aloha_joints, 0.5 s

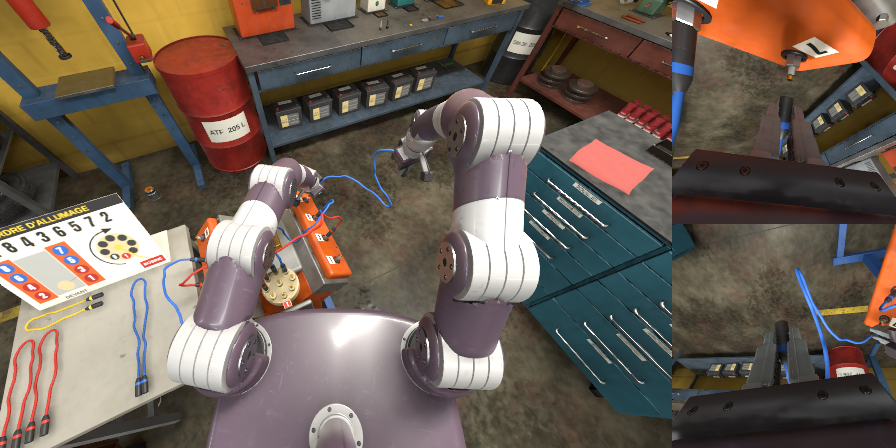R joints 2 32 10 88 0 30 -28, 587 -209 1172, 34 -1 -94, -41 90 -16, 15. L joints -10 73 12 54 -16 10 -22, 689 87 957, 52 -5 -85, 63 69 35, 15. Torso joints 882. Base. Head 0 57. Camera 16 -1 1744, 54 0 -84, 0 -100 0
[-0.176, 1.274, 0.206, 0.947, -0.273, 0.168, -0.383, 0.16, 0.039, 0.564, 0.180, 1.528, 0.002, 0.520, -0.497, 0.16, 0.882, 0.000, 0.000, 0.000, 0.001, 0.999]

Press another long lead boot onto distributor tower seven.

[-0.175, 1.317, 0.198, 0.901, -0.287, 0.172, -0.364, 0.00, 0.038, 0.565, 0.179, 1.527, 0.002, 0.521, -0.499, 0.00, 0.882, 0.000, 0.000, -0.001, 0.001, 0.999]
